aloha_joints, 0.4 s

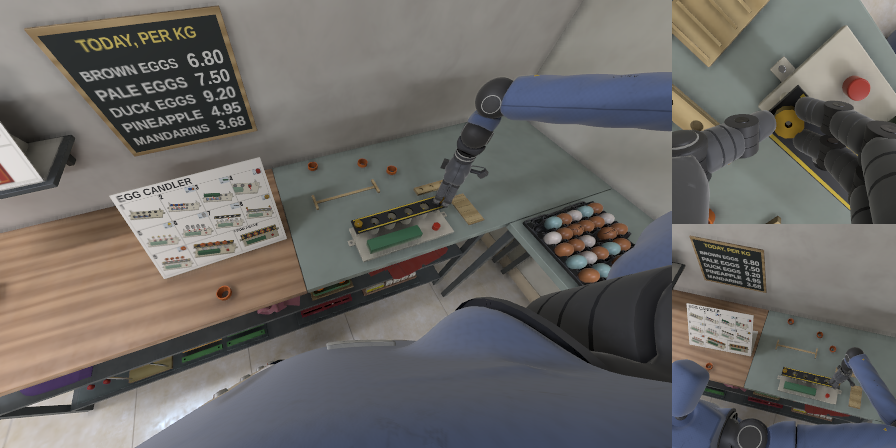R joints 98 74 -117 112 -71 -5 -11, 591 -539 97, 0 0 -100, -75 66 0, 15, tips 0 -18 175, 15 18 177, -15 19 177. Torso joints 807. Base. Head -14 56. Camera 123 -27 790, 54 -13 -83, -25 -97 -1
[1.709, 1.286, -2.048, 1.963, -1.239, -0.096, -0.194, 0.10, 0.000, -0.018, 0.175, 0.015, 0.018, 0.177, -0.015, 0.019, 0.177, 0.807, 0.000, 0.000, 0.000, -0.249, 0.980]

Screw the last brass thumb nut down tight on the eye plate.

[1.651, 1.297, -1.975, 1.969, -1.263, -0.114, 0.582, 0.00, 0.000, -0.012, 0.173, 0.015, 0.012, 0.175, -0.015, 0.012, 0.175, 0.807, 0.000, 0.000, 0.000, -0.248, 0.980]
